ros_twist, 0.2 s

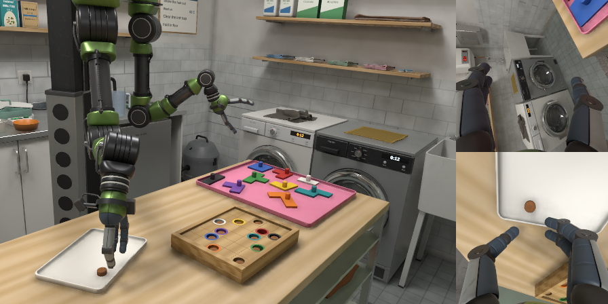R 353 -716 59, 0 0 -100, -18 98 0, 42, tips 0 -30 145, 12 29 147, -12 29 147. L 518 271 194, 88 16 -44, -44 -8 -90, 126, tips 0 75 145, 12 -74 147, -12 -74 147. Base. Camera 684 -1443 548, -12 95 -29, 99 15 7

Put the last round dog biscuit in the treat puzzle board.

right_twist: {linear: {x: -0.057, y: -0.015, z: -0.044}, angular: {x: 0.00, y: 0.00, z: 0.00}}
right_gripper: {position: 0.042}
right_thumb: {thumb_x: 0.000, thumb_y: 0.000, thumb_z: 0.000}
right_index: {index_x: 0.000, index_y: 0.000, index_z: 0.000}
right_middle: {middle_x: 0.000, middle_y: 0.000, middle_z: 0.000}
left_twist: {linear: {x: 0.000, y: 0.000, z: 0.000}, angular: {x: 0.00, y: 0.00, z: 0.00}}
left_gripper: {position: 0.126}
left_thumb: {thumb_x: 0.000, thumb_y: 0.000, thumb_z: 0.000}
left_index: {index_x: 0.000, index_y: 0.000, index_z: 0.000}
left_middle: {middle_x: 0.000, middle_y: 0.000, middle_z: 0.000}
cmd_vel: {linear: {x: 0.000, y: 0.000}, angular: {z: 0.00}}
